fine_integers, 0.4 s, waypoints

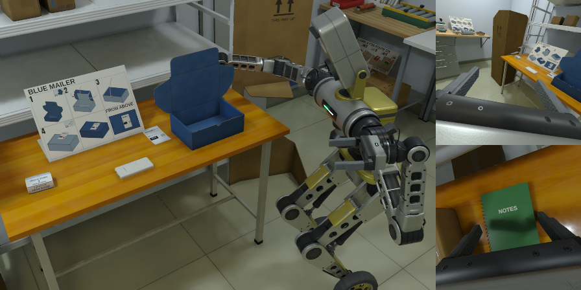R 428 -649 784, 25 -35 -90, -93 -34 -12, 110. L 291 378 1094, 94 -32 -12, -33 -94 -8, 110. Base. Camera 842 1224 1792, -20 -79 -57, -97 24 0
42817,-64858,78358,23776,-17101,6320,11000,29150,37834,109419,21900,-4543,19654,11000,0,0,0

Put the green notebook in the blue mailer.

44148,-64391,77684,23606,-16798,5893,11000,29152,37828,109419,21905,-4546,19654,11000,-5,8,3
